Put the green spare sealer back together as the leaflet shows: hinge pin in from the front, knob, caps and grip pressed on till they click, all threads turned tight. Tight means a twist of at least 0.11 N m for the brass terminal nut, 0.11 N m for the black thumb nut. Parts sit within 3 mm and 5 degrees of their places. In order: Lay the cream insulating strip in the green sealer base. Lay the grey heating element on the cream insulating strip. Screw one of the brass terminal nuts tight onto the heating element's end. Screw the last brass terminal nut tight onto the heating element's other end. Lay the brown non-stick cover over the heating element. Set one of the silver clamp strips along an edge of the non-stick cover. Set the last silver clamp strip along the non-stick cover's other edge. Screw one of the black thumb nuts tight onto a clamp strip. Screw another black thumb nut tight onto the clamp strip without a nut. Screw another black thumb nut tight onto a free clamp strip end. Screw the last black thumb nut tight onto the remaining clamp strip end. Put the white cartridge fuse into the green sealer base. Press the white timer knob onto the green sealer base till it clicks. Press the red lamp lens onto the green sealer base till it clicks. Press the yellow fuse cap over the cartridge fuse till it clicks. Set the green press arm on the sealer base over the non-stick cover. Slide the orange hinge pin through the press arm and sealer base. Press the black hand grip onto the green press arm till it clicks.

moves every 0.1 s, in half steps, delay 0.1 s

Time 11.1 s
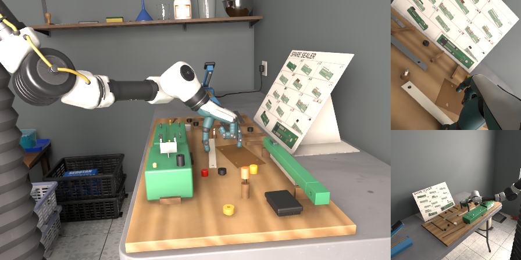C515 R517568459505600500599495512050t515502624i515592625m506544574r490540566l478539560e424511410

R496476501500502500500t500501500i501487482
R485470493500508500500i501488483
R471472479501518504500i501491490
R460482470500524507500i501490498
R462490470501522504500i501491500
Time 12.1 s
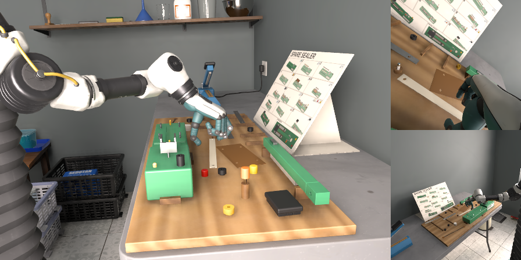C515 R509563452501600500600499495027t516513616i518566608m506543575r490541566l479539560e421513403

Rt501508494
Rt501508498
Ri501495498m500500499r500500499l500500499
R498496501t501511496i502487494m500500497r500500497l500500497
Rt501503500i500501500m500500499r500500499l500499500
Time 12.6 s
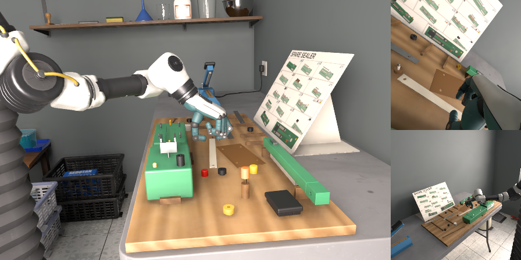C515 R509563452501600500600499495013t517525606i518563607m506543574r490540566l479539559e421513403

R501496502500502500500t500495501i498512502m500500501r500500501l500500501
R515492507501506497500t498484507i496527511
R529488514499510496500t498481514i496528519
R539486517500512493500t500479517i499520516
R537486515498512494500t500487512
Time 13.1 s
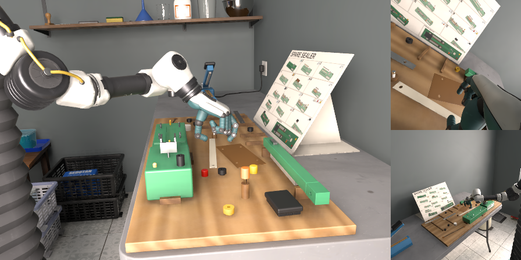C515 R512562454502600500600498492031t516516612i515582617m506543574r490540566l479539560e422513406

R521490510499508496500t500492505
R506494505t499498501
Rt501499500
Rt500499500
Rt499499500
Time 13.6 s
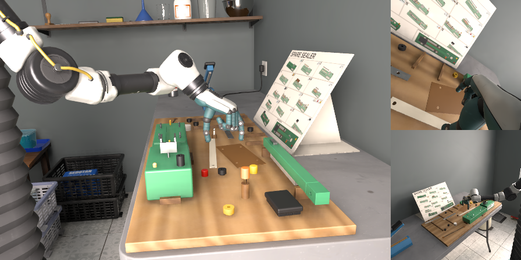C515 R518561456505600500599495486050t516502624i515592625m506543574r490540566l479539560e425511412

hold
R497500499t499500500
R498514497
R498528497
R497532499
R499526498
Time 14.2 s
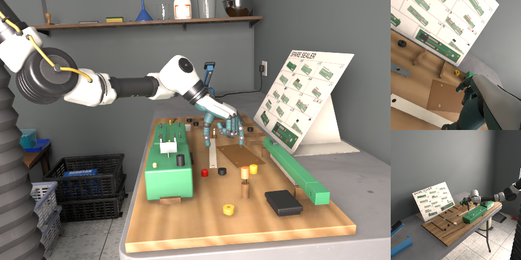C515 R517565456505600500599495486051t515502624i515592625m506543574r490540566l479539560e425511412

R506512498
R512500499
R516498499
R515498497
R509498499t501503501
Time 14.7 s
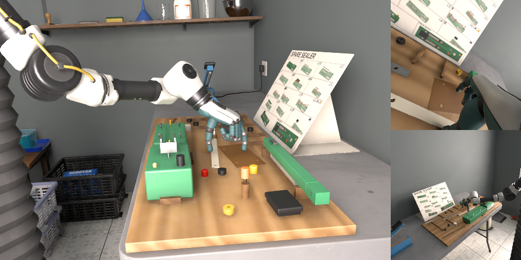C515 R520568456504600500599496486054t515499624i515592625m506543574r490540566l479539560e426510415

Rt501505501
hold
Rt501506501
hold
R497492499t501506500
R496480501499496498500
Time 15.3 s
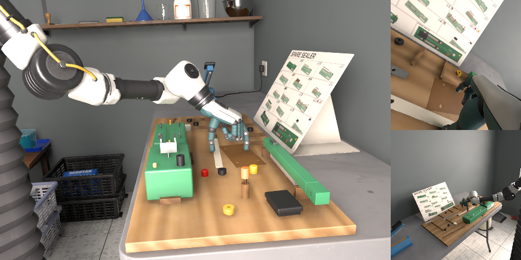C515 R521568455504600500599496486052t515500625i515592625m506543574r490540566l479539560e427510415

R495470506499486498500
R494468512499472498500t500499500
R495474513500466500500t499497500
R496478512500470500500t499496500
R497484509500478500500
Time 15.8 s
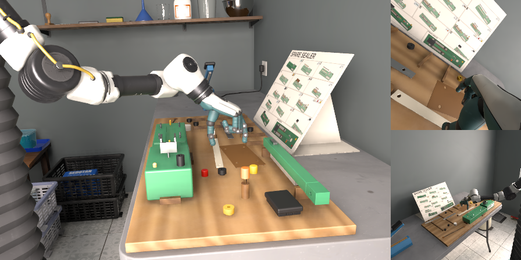C515 R520563457505600500600495502048t516504625i515592625m506543574r490540566l479539560e426510411

hold
hold
hold
R500510500
R500526500
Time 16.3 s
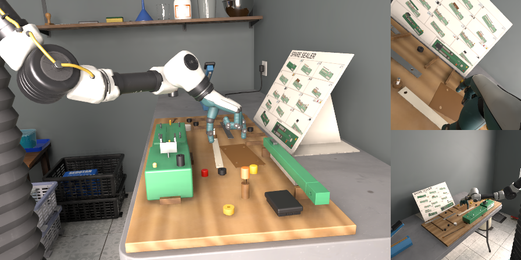C515 R520561458505600500599495512050t515502625i515592625m506543574r490540566l479539560e427510409

R500532500
R500524500
R504512499
R510502500
R514496500
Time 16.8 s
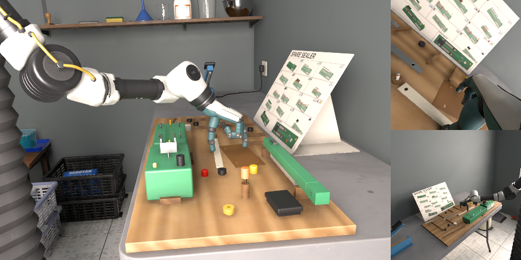C515 R521568458505600500599495511052t515500624i515592625m506543574r490540566l479539560e427510411

R514498500
R509498499t500503500
hold
Rt500507501
Rt500506501
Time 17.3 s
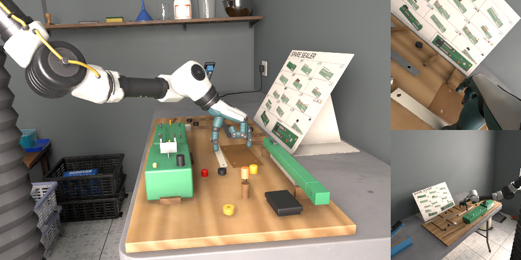C515 R524568458504600500599496511054t515499624i515592625m506543574r490540566l479539560e429508413

Rt500507501
R496488498499500496500
R492472491502500492500t500507500
R485458479501500484500t500505500
R479454466503500476500t500498500
R479464470504500478500t500496500
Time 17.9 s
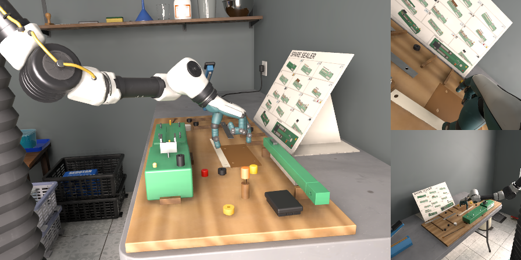C515 R523563456510600501599490511046t515506624i515592625m506543574r490540566l479539560e427510408

R487480485
hold
hold
hold
R501514502
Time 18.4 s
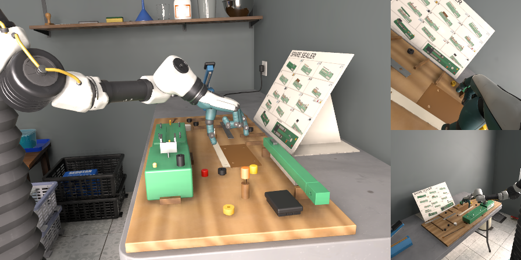C515 R521559452519598503597480511050t515502625i515592625m506543574r490540566l479539560e423512399

R501530502
R499536503
R499528503
R506514501
R512502499
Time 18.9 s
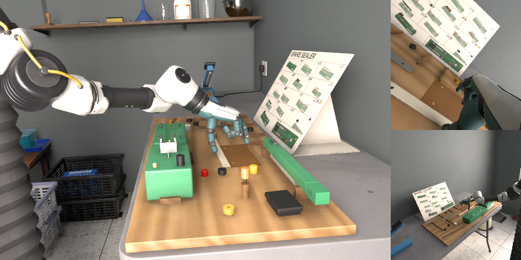C515 R521565453519598503598481511050t515502625i515592625m506543574r490540566l479539560e423512403

R516500499499500498500
R516500499
R512500499t499506501
Rt499509501
Rt499510501
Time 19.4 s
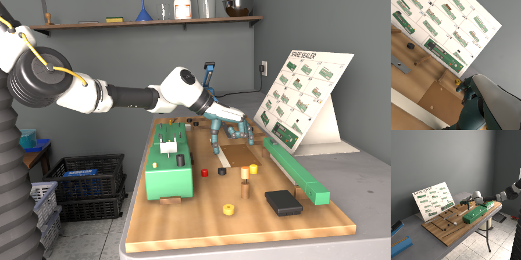C515 R525566453519598503597481511056t515496624i515592625m506543574r490540566l479539560e425511405

Rt500510501
Rt500511501
R503502501t500512501
R507500500
R510500500t500514501
Rt500515501
R507500500t500517501
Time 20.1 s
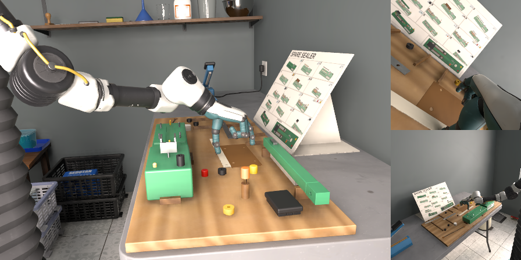C515 R525566453518598502598481511056t515496624i515592625m506543574r490540566l479539560e426511406

Rt500518501
Rt500519501
Rt500521501
R506494501t500509501i500494494
R503480501501500497500t500505501i500488484
R492472506499500503500t501500500i500488483
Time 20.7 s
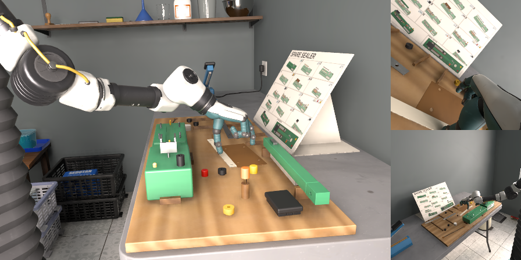C515 R526566453518598502598482511052t514500624i515590625m506543574r490540566l479539560e426510406

R467474516499502516500t501498500i501491488
R450488523497502524500i501490496
R448498524497502527500t500504500i500500501
R461502517496502519500t501519500i501493497m500500498r500500498l500500498
Rt501507497i501496499m500501500r500500499l501500500
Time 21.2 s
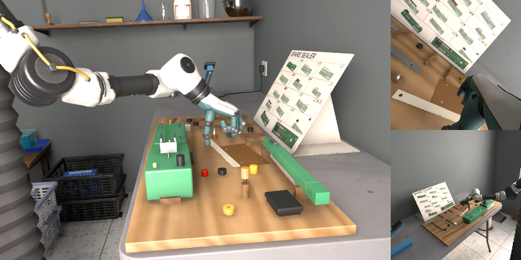C515 R518563456505600501599495510043t515499624i516572608m506543574r490540566l479539560e425511406

R495498503499500503500t502509490m500500501
Rt501507482i500498501m500500501r500500501l500500501
R497496499t500508485
Rt500507490
Rt500507497
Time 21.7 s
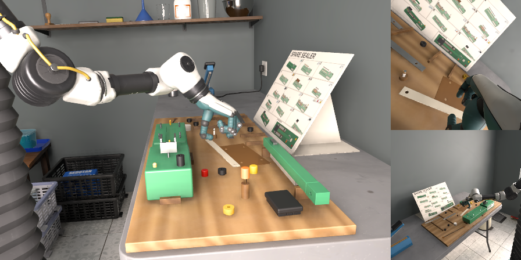C515 R515563457500600500600500509022t516518608i517568607m506544574r490540566l478539560e425511408

Rt500504499
Rt500503500
Rt501503499i501495498m500500499r500500499l501500499
R499510498500492500500t500501500i500500501m500500499r500501500l501500500
R499526498501484502500t500504499i500496499r500500499l500500499
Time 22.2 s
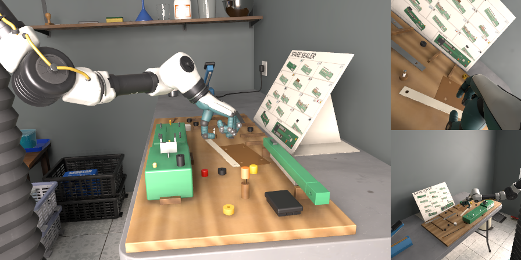C515 R515563457501600500600499510015t517525606i518566607m506543574r490540566l479539559e425511407

R498536497501480502500t500501501i499502501m500500501r500500501l500500501
R495536496500478500500
R496528498502484499500t500499501
R497518499t500499500i500501500
R497508499500498500500l500500499
